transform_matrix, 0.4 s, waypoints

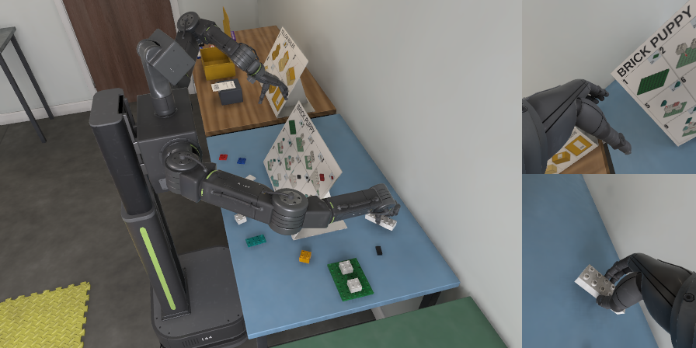R 666 -295 45, 0 0 -100, 78 62 0, 26, tips 13 20 104, 20 58 105, 5 58 105, -8 34 53, -18 33 47. L 436 188 266, 0 0 -100, -100 0 0, 81, tips 13 10 103, 18 -89 104, 3 -90 105, -11 -90 102, -24 -88 86. Base. Camera 129 -1046 1020, 14 74 -66, 97 -24 -6
right matrix: -0.621 0.783 0.000 0.666 0.783 0.621 -0.004 -0.295 -0.003 -0.003 -1.000 0.045; gripper: 0.026; thumb: 0.013 0.020 0.104; index: 0.020 0.058 0.105; middle: 0.005 0.058 0.105; ring: -0.008 0.034 0.053; little: -0.018 0.033 0.047
left matrix: 0.000 -1.000 -0.003 0.436 -1.000 0.000 -0.001 0.188 0.001 0.003 -1.000 0.266; gripper: 0.081; thumb: 0.013 0.010 0.103; index: 0.018 -0.089 0.104; middle: 0.003 -0.090 0.105; ring: -0.011 -0.090 0.102; little: -0.024 -0.088 0.086
base: 0.000 0.000 0.000

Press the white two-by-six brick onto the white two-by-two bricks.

right matrix: -0.392 0.920 -0.001 0.596 0.920 0.392 0.004 -0.358 0.004 0.001 -1.000 0.062; gripper: 0.011; thumb: 0.016 0.050 0.092; index: 0.018 0.041 0.099; middle: 0.004 0.041 0.098; ring: -0.008 0.034 0.050; little: -0.018 0.034 0.045
left matrix: 0.000 -1.000 -0.001 0.435 -1.000 0.000 0.001 0.188 -0.001 0.001 -1.000 0.266
